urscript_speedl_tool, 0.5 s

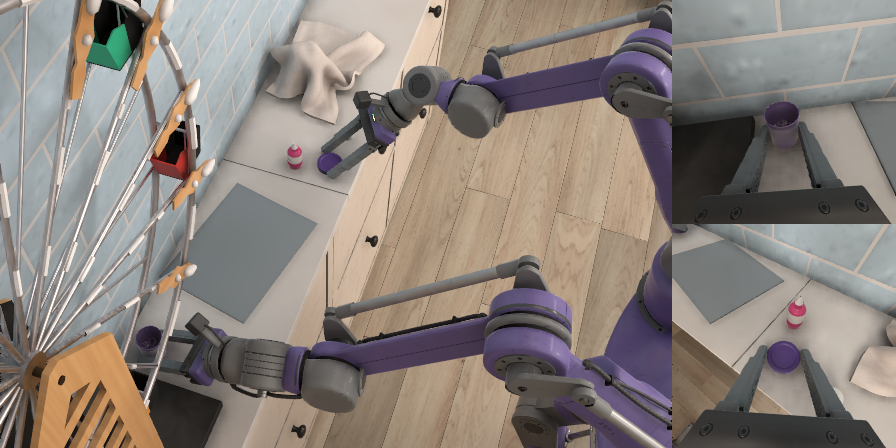R 5 1256 992, -70 70 -14, -19 0 98, 49. L -279 1254 604, -81 48 34, 39 0 92, 39. Camera 1272, 1 83 56, 100 -1 0

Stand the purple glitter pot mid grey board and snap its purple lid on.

speedl(in_tool([0.110, -0.046, -0.031, 0.06, -0.05, -0.08]), a=5) # right
rq_move(116) # right
speedl(in_tool([0.026, 0.167, -0.046, -0.46, -0.01, 0.26]), a=5) # left
rq_move(148) # left
